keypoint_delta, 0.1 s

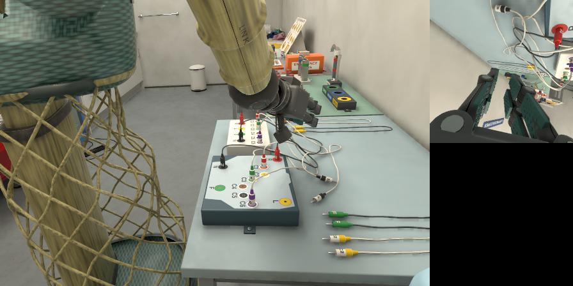R 196 245 632, 61 50 62, -74 6 67, 22. Base. Camera 424, -3 43 90, 100 7 0

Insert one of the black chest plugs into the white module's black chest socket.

R497499511511509469521508478 B500500500
